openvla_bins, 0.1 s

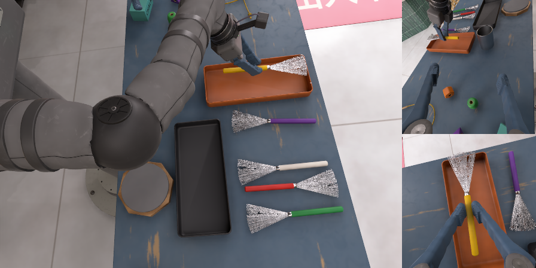R 148 -187 715, 60 29 75, 2 93 -37, 13. L -131 -407 737, 54 81 22, -81 43 40, 124. Camera 1484, -11 -36 -93

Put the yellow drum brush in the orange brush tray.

128 127 129 128 128 128 0 128 128 128 128 128 128 255
